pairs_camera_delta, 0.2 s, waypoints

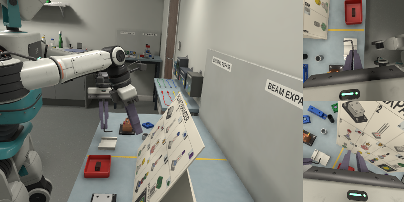R -50 94 789, 26 88 40, 37 29 -88, 24. L -204 109 984, 2 100 0, -97 2 -22, 4. Base. Camera 497, 6 -95 -31

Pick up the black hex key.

R: position x=-13 y=-25 z=+27 rotation rx=-1.4 ry=-22.5 rz=-7.1 | L: position x=+8 y=-23 z=+21 rotation rx=-11.2 ry=-0.2 rz=-1.8 grip=-4 | base forward=+0 left=+0 turn_left=+0.0
